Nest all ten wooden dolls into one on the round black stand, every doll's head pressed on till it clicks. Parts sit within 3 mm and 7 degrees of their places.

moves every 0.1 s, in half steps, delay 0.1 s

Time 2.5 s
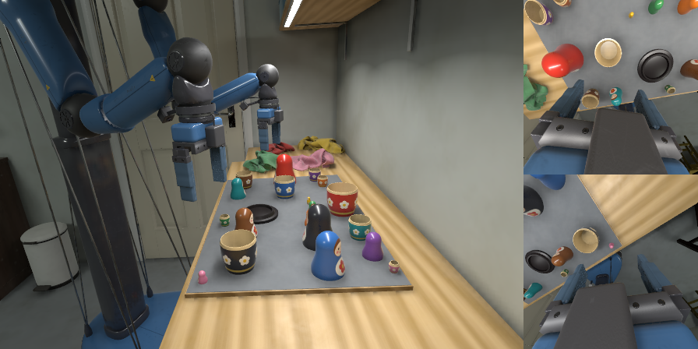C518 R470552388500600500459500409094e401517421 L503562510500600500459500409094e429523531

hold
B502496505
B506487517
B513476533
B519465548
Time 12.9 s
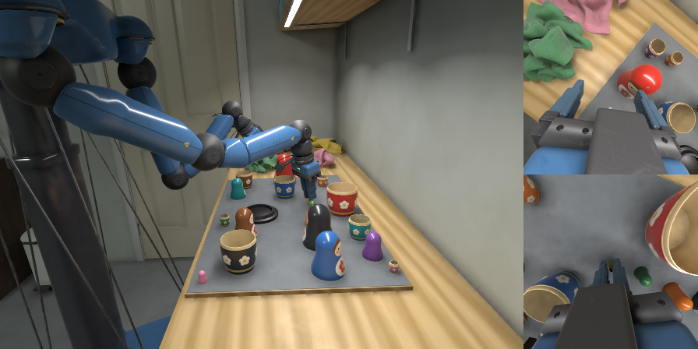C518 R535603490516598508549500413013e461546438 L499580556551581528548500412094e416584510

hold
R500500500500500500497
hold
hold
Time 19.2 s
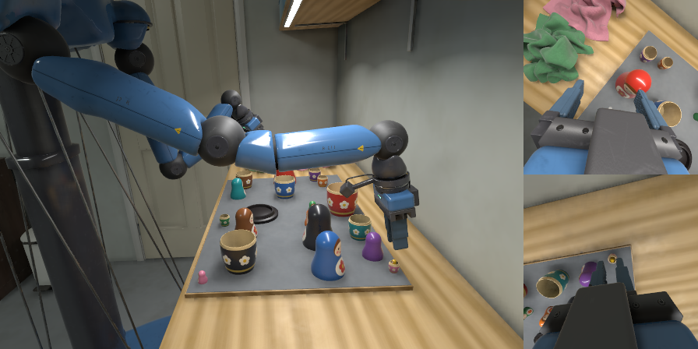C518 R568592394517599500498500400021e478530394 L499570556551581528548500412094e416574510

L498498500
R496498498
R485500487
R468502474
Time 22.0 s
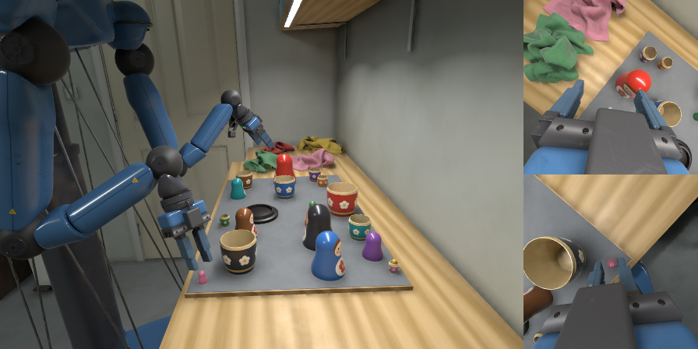C518 R461597392526594478435500424028e374572388 L499570556551581528548500412094e416574510

hold
hold
hold
R500516500
R500530500
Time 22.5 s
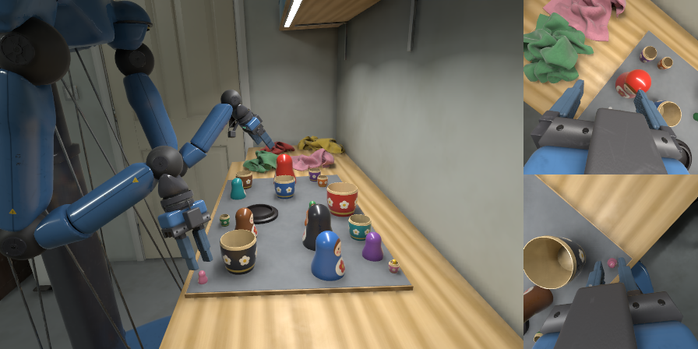C518 R461597392526594478435500424028e374572388 L499570556551581528548500412094e416574510

R500532500
R500528500
R500516500
hold
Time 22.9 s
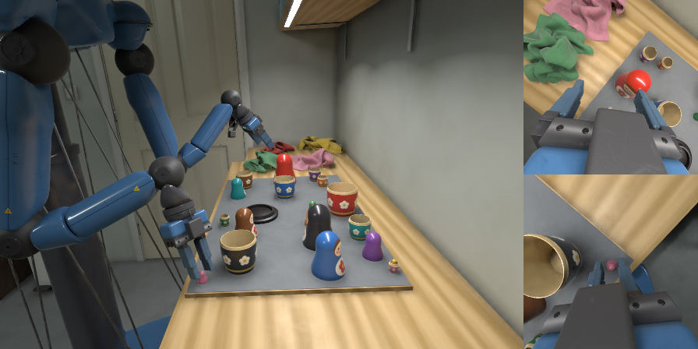C518 R461604392526594478435500424028e371571388 L499570556551581528548500412094e416574510

hold
R500500500500500500472
hold
hold
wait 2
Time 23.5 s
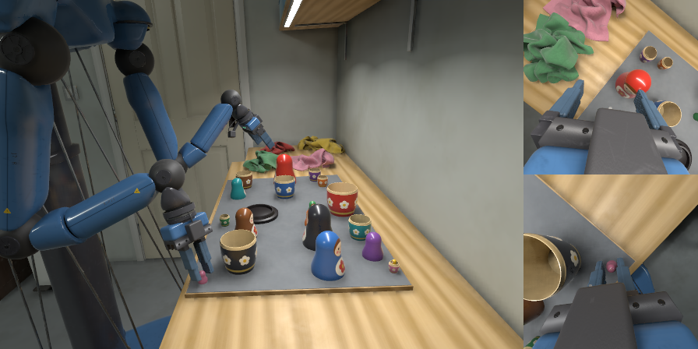C518 R461605392526594478435500424015e371571388 L499570556551581528548500412094e416574510

hold
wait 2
R504484496
R513468491
R534464474500498500500
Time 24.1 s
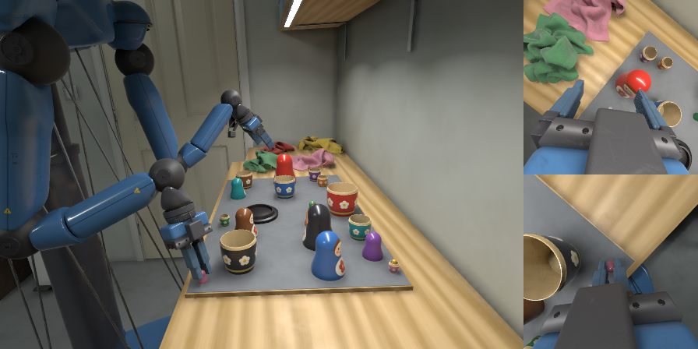C518 R462602391526594478435500424015e373572389 L499570556551581528548500412094e416574510

R559468454500496500500
R582478437500492500500
R599490428498486500500
R609494429498480500500
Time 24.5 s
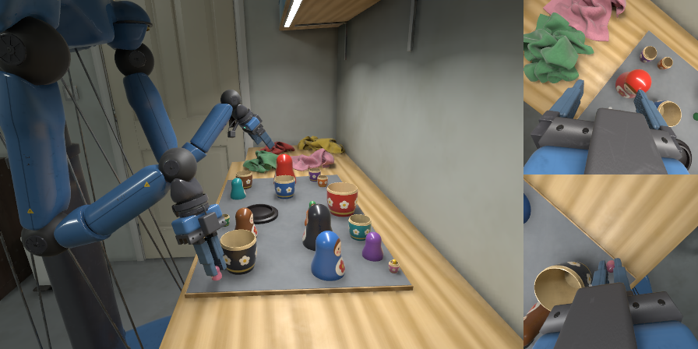C518 R473597383527594479438501422015e385575394 L499570556551581528548500412094e416574510

R614496435500474500500
R620496447500470500500
R623496462498466498500
R627496482498462498500
